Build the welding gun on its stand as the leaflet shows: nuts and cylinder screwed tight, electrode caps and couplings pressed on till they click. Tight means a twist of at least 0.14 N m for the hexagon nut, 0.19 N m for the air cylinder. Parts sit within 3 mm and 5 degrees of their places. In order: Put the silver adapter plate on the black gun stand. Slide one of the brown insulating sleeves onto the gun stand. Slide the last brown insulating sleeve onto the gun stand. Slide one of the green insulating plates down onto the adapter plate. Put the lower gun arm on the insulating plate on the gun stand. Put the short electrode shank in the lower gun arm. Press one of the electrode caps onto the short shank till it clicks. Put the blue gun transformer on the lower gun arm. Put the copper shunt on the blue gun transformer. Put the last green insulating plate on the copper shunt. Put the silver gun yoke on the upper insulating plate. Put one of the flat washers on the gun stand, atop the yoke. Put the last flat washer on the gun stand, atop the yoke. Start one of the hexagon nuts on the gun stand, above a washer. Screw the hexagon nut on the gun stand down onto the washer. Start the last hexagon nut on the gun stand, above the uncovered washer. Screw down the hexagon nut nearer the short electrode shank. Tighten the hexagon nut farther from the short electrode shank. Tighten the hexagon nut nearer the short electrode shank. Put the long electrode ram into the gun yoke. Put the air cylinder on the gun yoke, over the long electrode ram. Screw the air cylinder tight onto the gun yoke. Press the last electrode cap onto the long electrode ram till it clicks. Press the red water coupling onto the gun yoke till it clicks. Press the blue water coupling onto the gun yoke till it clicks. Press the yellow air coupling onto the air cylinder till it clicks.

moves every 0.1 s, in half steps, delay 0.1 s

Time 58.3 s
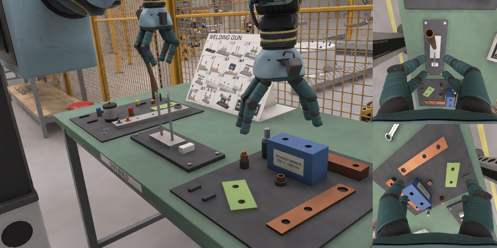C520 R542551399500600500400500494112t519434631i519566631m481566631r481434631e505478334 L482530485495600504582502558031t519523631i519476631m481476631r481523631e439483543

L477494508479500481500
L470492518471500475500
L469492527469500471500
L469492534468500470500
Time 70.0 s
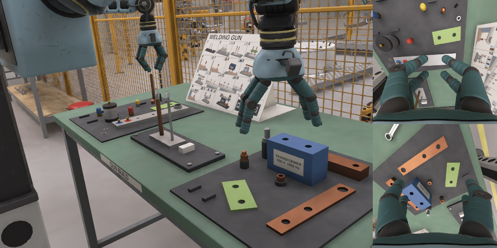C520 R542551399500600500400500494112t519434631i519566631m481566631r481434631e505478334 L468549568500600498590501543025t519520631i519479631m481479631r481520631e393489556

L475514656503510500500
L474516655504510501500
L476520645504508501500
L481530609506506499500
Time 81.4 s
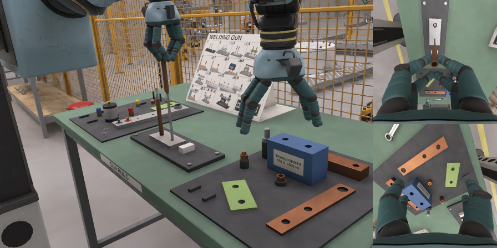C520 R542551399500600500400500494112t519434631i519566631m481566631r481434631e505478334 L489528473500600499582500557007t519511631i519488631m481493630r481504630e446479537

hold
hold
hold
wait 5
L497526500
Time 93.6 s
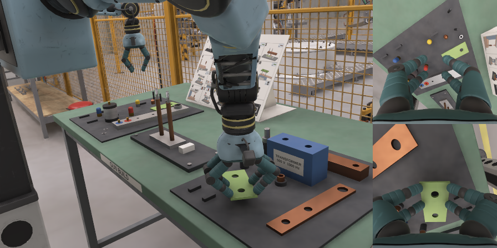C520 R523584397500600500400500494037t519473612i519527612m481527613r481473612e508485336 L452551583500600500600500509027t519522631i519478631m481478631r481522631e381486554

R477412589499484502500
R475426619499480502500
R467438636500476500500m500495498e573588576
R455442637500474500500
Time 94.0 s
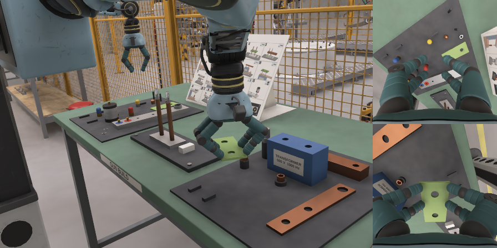C520 R521570406500600500401500488037t519473612i519527612m481527613r481473612e511487339 L451551583500600500600500509027t519522631i519478631m481478631r481522631e381486554

R440444629500474500500r500505498
R426444622502474501500i500495498
R416444615503474500500
R412444611503474500500 L497498498
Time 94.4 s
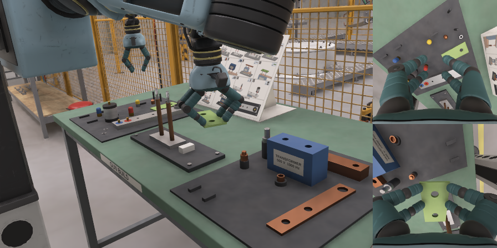C520 R511560432500600500404500472037t519473612i519527612m481527613r481474612e523502356 L452552583500600500600500509027t519522631i519478631m481478631r481522631e381486554

R418444613502474501500e537532666
R427444620502474501500e531496674
R434444625500474500500e526460675
R437448624500476500500e514438664
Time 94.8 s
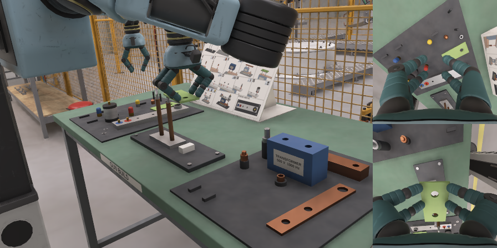C520 R498550452500600500409500457037t519473612i519527612m481527613r481474612e530508384 L451552583500600500600500509027t519522631i519478631m481478631r481522631e381486554

R443466612503478500500e497446640
R451490593503482500500e484470609
R469520561504488501500
R482540532503492502500
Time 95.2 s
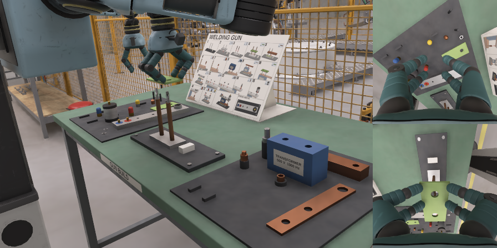C520 R488544472501600499416500446037t519473612i519527612m481527613r481474612e531500409 L451552583500600500600500509027t519522631i519478631m481478631r481522631e381486554

R495538511
hold
hold
R500502497
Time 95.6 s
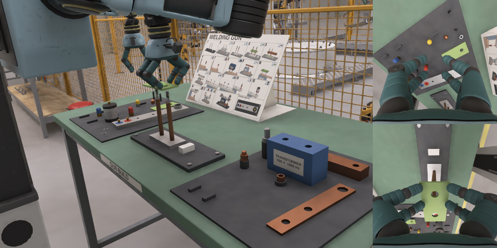C520 R486550476500600500418500443037t519473612i519527612m481527613r481474612e529502413 L451551583500600500600500509027t519522631i519478631m481478631r481522631e381486554

hold
hold
hold
hold
R501498496
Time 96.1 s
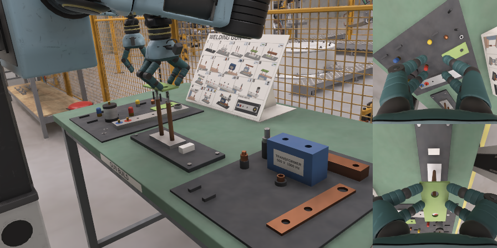C520 R486550476500600501418500443037t519473612i519527612m481527613r481473612e529502413 L451552583500600500600500509027t519522631i519478631m481478631r481522631e381486554

hold
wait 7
R503500500
R504502501502500501500
R503508500
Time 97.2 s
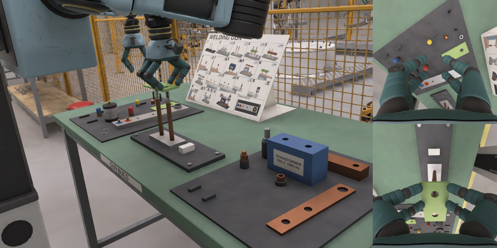C520 R486550476500600501418500443037t519473612i519527612m481527613r481473612e529502413 L451552583500600500600500509027t519522631i519478631m481478631r481522631e381486554

R501514498
R500526497
R500534497
R500536497
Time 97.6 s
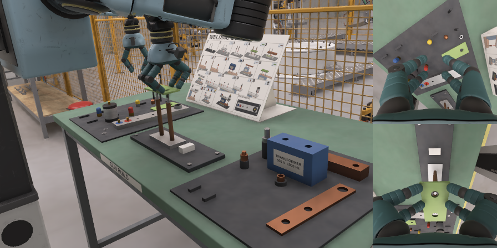C520 R487553477499600501418500443037t519473612i519527612m481527613r481473612e529503412 L451552583500600500600500509027t519522631i519478631m481478631r481522631e381486554

R498532496
R500524497
R500516497
R501508496
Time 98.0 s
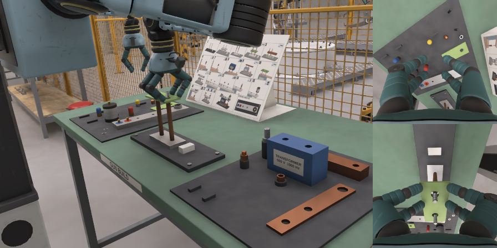C520 R487558477499600501418500443037t519473612i519527612m481527613r481473612e528506412 L451552583500600500600500509027t519522631i519478631m481478631r481522631e381486554

hold
R500500497
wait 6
Rt500502500r500506497
hold
hold
R498502496
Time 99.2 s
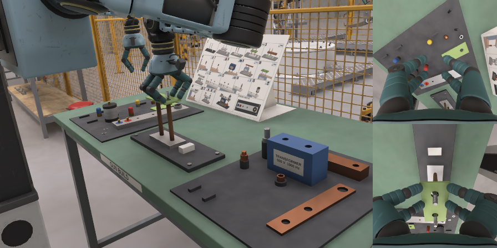C520 R487559477499600501418500443037t519473612i519527612m481527613r481473612e528506411 L451552583500600500600500509027t519522631i519478631m481478631r481522631e381486554

R498504496502500501500
R499504494
hold
R502502497
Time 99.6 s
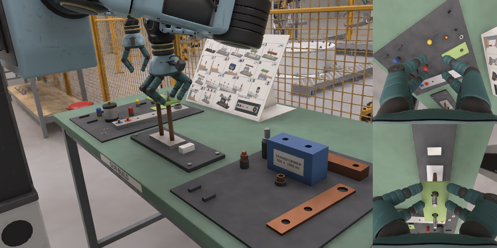C520 R486560476499600502418500443037t519473612i519527612m481527613r481473612e528507411 L451552583500600500600500509027t519522631i519478631m481478631r481522631e381486554

hold
R500500500
R497502500
hold
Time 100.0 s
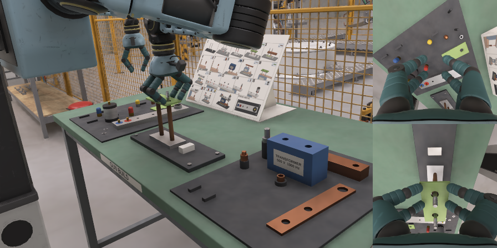C520 R487560477499600502418500443037t519473612i519527612m481527612r481473612e528507411 L451552583500600500600500509027t519522631i519478631m481478631r481522631e381486554

R495500497
hold
R499498492
hold
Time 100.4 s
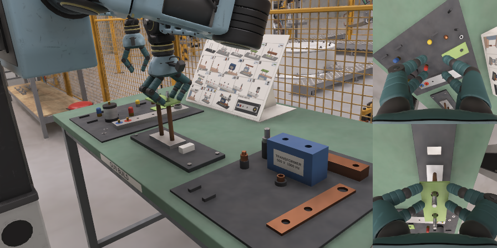C520 R486560477499600502418500443037t519473612i519527612m481527612r481473612e528507411 L451552583500600500600500509027t519522631i519478631m481478631r481522631e381486554

R503500495
R502502497
R500502500
hold
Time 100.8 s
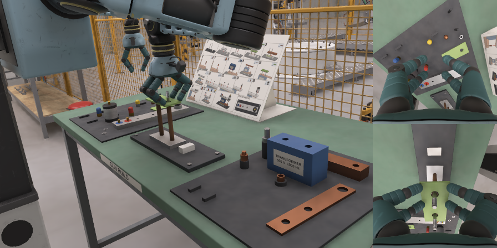C520 R487560476499600502418500443037t519473612i519527612m481527612r481473612e528507411 L451552583500600500600500509027t519522631i519478631m481478631r481522631e381486554

R498500499
hold
hold
R500504497501500498500 L506500467498494499500
R500510497 L515504434497488498500t500506500i500494500m500494500r500506500
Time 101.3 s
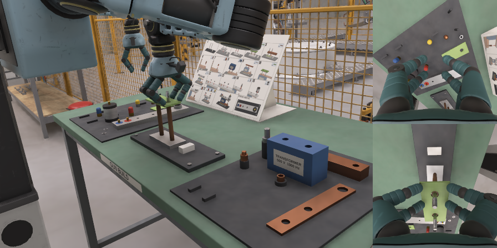C520 R486561477499600502418500443037t519473612i519527612m481527612r481473612e528507411 L451552583500600500600500509027t519522631i519478631m481478631r481522631e381486554

R500518497 L525508395494482498500t500518500i500482500m500482500r500518500
R501522496 L532510368492478497500t500519500i500481500m500481500r500519500e503496502
R501522496 L533512352490476497500i500485500m500485500
R500516497 L535512346488474496500
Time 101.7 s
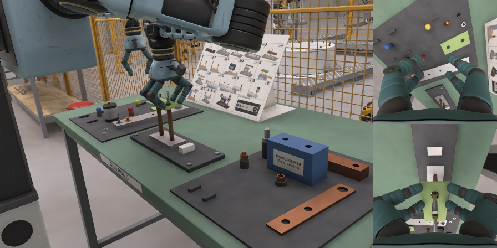C520 R486563477499600502418501443037t519473612i519527612m481527612r481473612e528508411 L455553569501600498598499518054t519536631i519466631m481466631r481534631e380486554

L536514345488474496500
L536514345488474496500t500501500
R500500497 L535514343488474496500
L535514343488474496500
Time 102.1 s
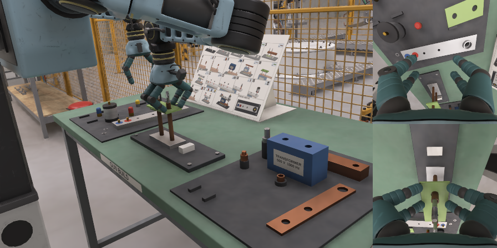C520 R486565477499600502418501443037t519473612i519527612m481527612r481473612e527509411 L461555544504600493595498532067t519541631i519459631m481459631r481541631e384487555

L535512343489474495500
L535512343489474495500e580516505
L536514345488474496500
L533518352488474496500
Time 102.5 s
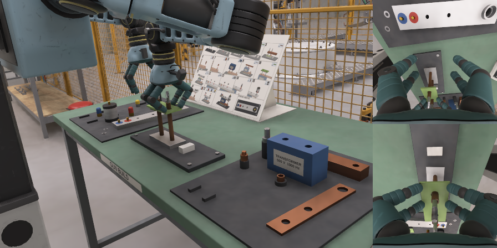C520 R487566476499600502418501443037t519473612i519527612m481527612r481473612e527509411 L467558521507599489589499545067t519542631i519458631m481458631r481542631e395490556

L525530388
L515538430494488498500
L507532466497494498500
L500518486
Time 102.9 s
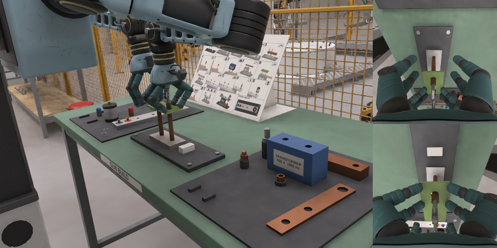C520 R487566476499600502418501443037t519473612i519527612m481527612r481473612e527509411 L472562498510598485583500557067t518542631i519458631m481458631r481542631e409494554

hold
hold
hold
hold
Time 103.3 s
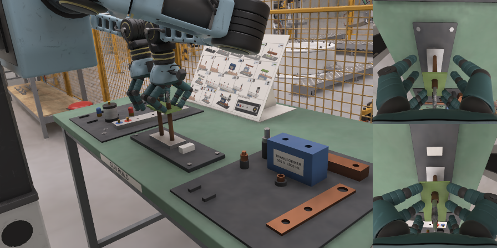C520 R486566476499600502418501443037t519473612i519527612m481527612r481473612e527509411 L473565496511598484582500558067t519542631i519458631m481458631r481542631e410496554

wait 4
L500498497
L502496497t500494500i500506500m500506500r500494500
Lt500488500i500512500m500512500r500488500
Lt500488500m500512500r500488500
Lt500498500i500503500m500503500r500497500
Lt500496499i500507499m500508499r500493499
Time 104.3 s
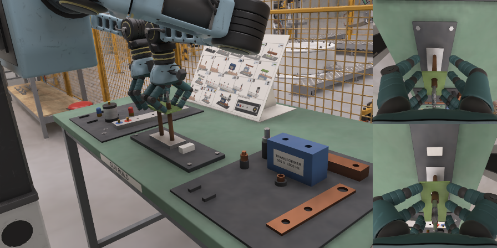C520 R487566476499600502418501443037t519473612i519527612m481527612r481473612e527509411 L473564496511598484582500558049t519532631i519467631m481466631r481533631e410496554

Lt500493498i500512497m500514497r500487497
Lt500490498i500516497m500518497r500483497
Li500512497r500484497
hold
